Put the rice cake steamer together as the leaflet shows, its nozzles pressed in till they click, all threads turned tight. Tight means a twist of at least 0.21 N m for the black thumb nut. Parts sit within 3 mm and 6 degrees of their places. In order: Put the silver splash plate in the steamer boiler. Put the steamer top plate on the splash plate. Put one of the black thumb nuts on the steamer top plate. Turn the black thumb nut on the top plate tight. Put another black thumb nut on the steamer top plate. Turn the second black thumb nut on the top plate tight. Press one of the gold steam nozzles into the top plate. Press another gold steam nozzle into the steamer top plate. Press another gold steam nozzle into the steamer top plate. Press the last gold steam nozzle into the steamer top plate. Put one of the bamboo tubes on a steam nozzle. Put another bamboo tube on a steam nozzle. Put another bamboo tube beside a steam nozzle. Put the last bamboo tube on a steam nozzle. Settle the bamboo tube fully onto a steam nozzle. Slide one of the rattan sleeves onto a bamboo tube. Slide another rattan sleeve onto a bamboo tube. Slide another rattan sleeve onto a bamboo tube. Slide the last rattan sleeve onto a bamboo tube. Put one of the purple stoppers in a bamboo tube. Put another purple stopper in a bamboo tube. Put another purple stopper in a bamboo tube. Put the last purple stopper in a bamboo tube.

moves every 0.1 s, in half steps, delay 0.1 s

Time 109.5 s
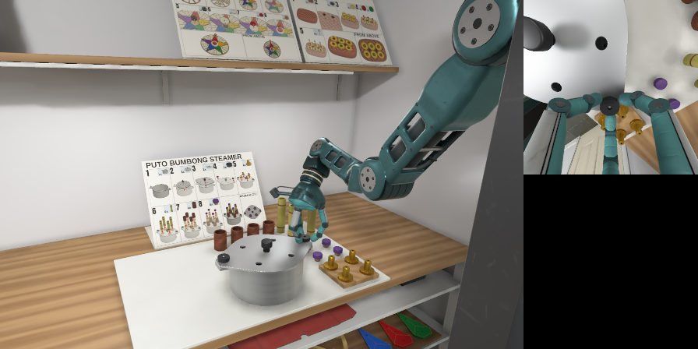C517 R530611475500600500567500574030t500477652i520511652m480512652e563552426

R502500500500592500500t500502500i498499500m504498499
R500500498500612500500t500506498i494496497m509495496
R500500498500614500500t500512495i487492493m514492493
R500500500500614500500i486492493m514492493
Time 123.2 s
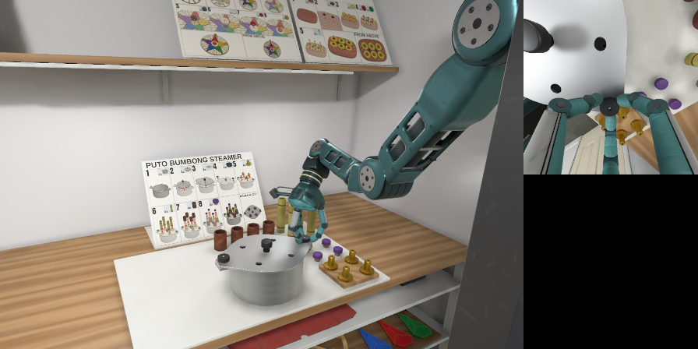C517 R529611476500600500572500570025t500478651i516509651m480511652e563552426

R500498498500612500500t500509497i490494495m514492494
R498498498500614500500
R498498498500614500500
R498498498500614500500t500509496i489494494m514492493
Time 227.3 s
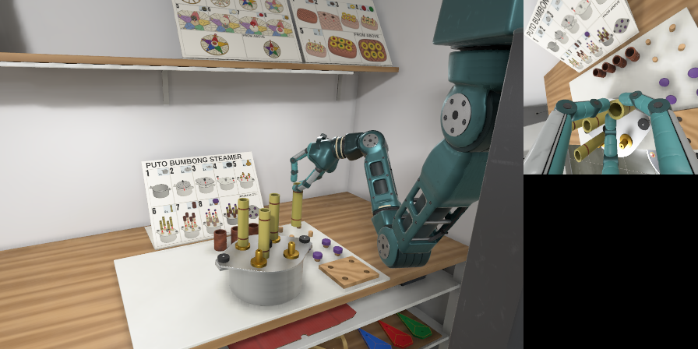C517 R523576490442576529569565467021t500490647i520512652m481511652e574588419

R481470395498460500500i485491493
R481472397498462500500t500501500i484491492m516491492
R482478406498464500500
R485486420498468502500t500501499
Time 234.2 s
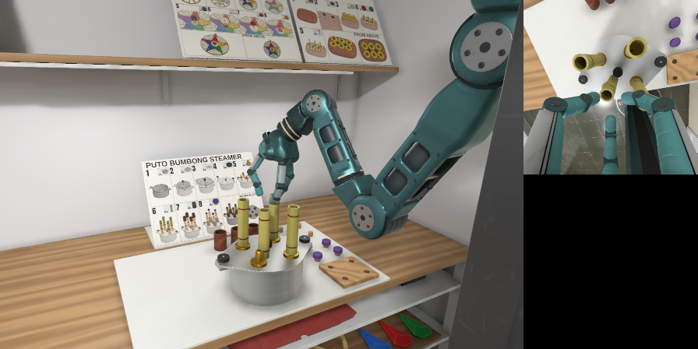C517 R503574454489599502594511469038t500473651i523513651m476514652e554565411

R490508499499506490500i503502501
Rt500499500
hold
hold
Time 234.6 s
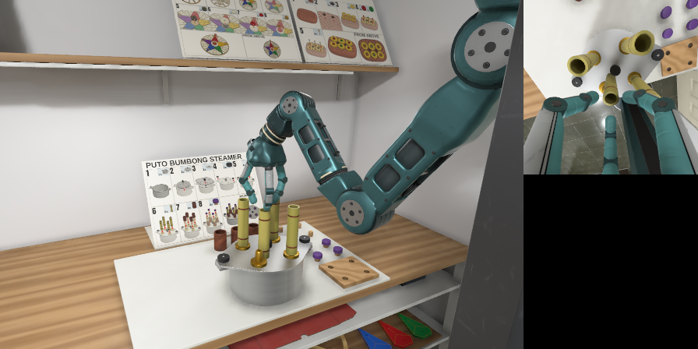C517 R500576454500600500593500464042t500471652i526515652m474515653e549563411

hold
hold
hold
R500508500
R500518500
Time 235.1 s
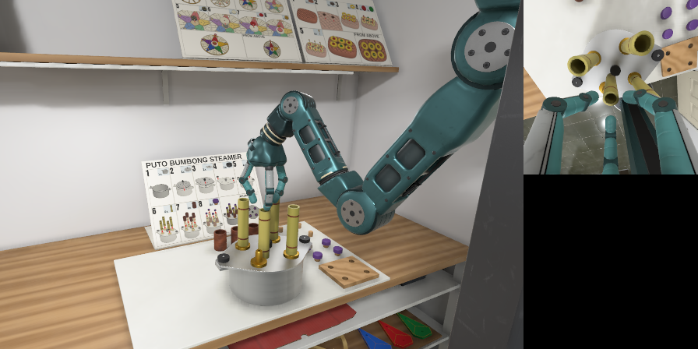C517 R500577454500600500593500464043t500470652i526515652m474515653e549564411

R502530500
R502538500
R500534500
R500524500
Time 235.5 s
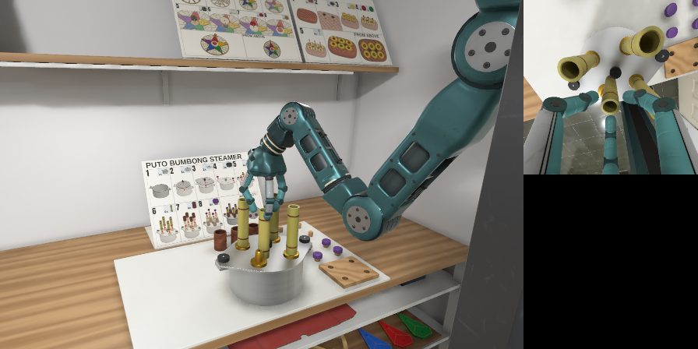C517 R501583454500600500593500464043t500470652i526515652m474515653e552566409

hold
hold
R500500500
Rt500505500i495497500m504497500
Ri491495500
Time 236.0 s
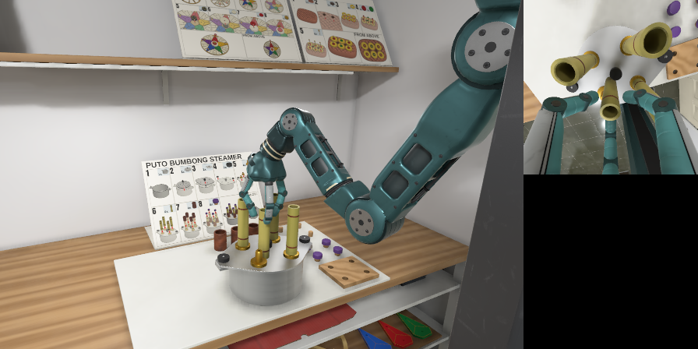C517 R501586454500600500593500464043t500470652i526515652m474515653e553566407

Rt500505500i496498500m505497500
Rt500505500i496497500m505497500
Rt500505500i497499500m505497500
Rt500503499i494497498m505497498
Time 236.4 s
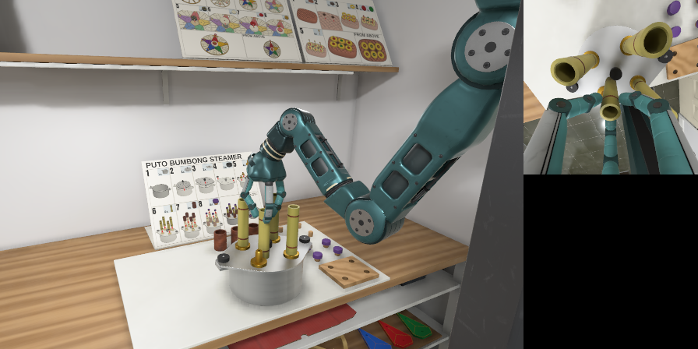C517 R501586454500600500593500464029t500477652i520511653m480512653e553566407

Rt500509496i486492494m512493494
Rt500514493i481489489m518490489
R500492500t500513494i484490491m516491491
R500478500t500508497i490494495m510494495
R497462494i489494495m511494495
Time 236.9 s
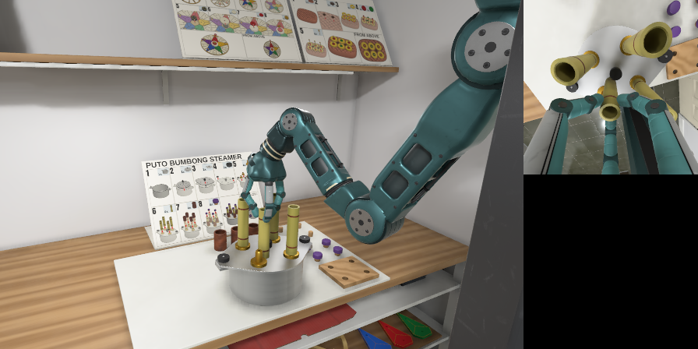C517 R501585454500600500593500464024t500479652i517510652m482510652e553566407

R494446481500498500500t500509496
R491448471i489493494
R488462462500496500500t500510496i488493494m512492494
R488482464t500509496i489493494m511493494
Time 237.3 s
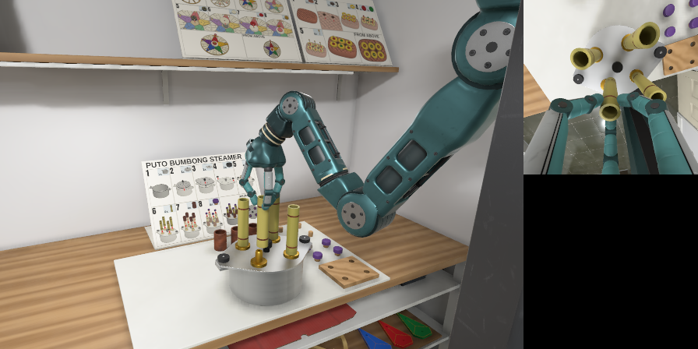C517 R499575450499600500594501465024t500479652i517510652m482510652e549564410

R492496477m511493494
R497504490m511493494
Rm511493494
Ri488493494m511492494
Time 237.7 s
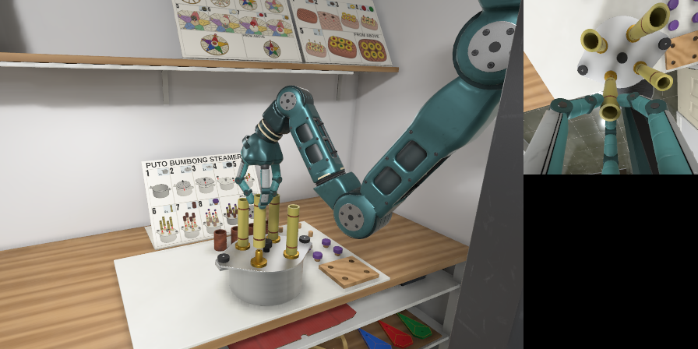C517 R498573445499600500594501466024t500479652i517510652m482511652e547564408

hold
Rt500510496m512492494
R500500500m512492494
Rm512492494
Rm511492494
Rm511492494
Rm511492495
Rt500509496m511492495
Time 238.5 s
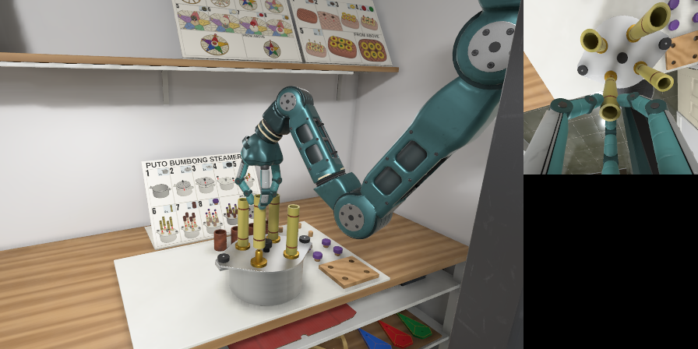C517 R498573445499600500594501466024t500479652i517510652m482511652e547564408

R500502500m511492495
R500504504m511491494
R502506504m511491494
R502508502i489493494m511491494
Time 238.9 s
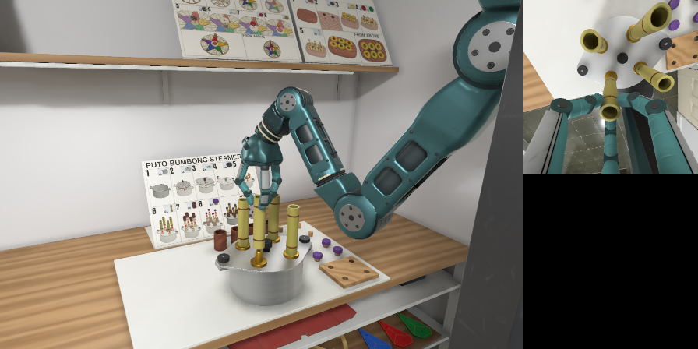C517 R497574445499600500594501466024t500479652i517510652m482511652e547564408

R500512500i489493494m511491494
R500514500i489493494m511491494
R500518500i489493494m510491494
R500522500i489493494m510491494
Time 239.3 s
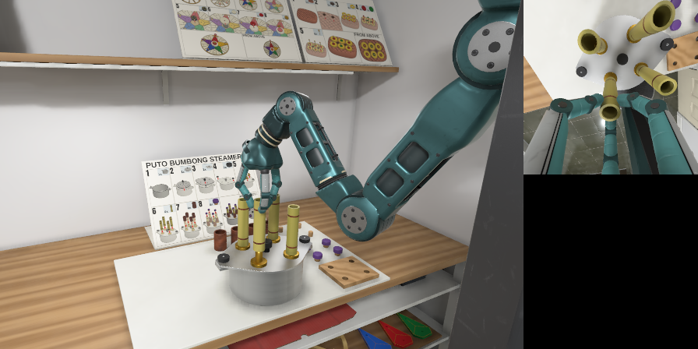C517 R498576446499600500594501466024t500479652i517510652m482511652e548565407

R500524498i489493494m510491494
R502526498i488493494m510491494
R502522498i488492494m510491494
R500516498i488492494m510491494
